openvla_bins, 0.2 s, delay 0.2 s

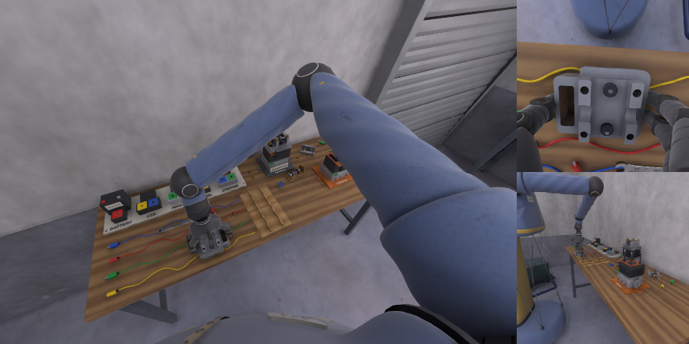R -190 280 790, 0 68 74, -91 30 -28, 120, tips 0 -73 177, 15 69 178, -15 69 178. Base. Head -4 47. Camera 800, 0 -67 -74

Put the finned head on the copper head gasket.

140 111 120 128 114 113 176 128 128 128 128 128 128 128 128 128 128 128 128 128 128
